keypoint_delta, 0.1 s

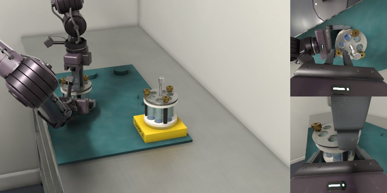R -233 715 1404, 5 35 94, 100 0 -6, 103. L -218 632 1367, 0 100 0, 19 0 98, 27. Base. Camera 748, 0 44 90, 100 0 0

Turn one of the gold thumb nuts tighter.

R501500499506500500490500502 L500482500496499501504499500 B500500500
